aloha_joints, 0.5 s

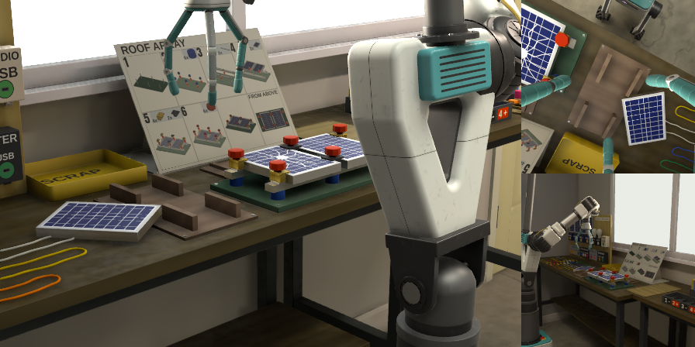R joints 140 19 -118 90 -49 81 151, 501 22 222, 0 1 -100, 7 100 1, 116, tips 0 -64 200, 56 32 200, -56 32 200. Torso joints 252. Base. Camera -681 981 525, 71 -65 -29, -68 -74 0
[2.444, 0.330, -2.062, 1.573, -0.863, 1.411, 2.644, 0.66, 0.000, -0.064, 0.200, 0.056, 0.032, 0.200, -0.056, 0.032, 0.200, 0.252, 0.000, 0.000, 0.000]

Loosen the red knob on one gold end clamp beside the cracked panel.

[2.450, 0.410, -2.097, 1.678, -0.904, 1.369, 2.701, 0.42, 0.000, -0.041, 0.200, 0.037, 0.021, 0.200, -0.037, 0.021, 0.200, 0.252, 0.000, 0.000, 0.000]
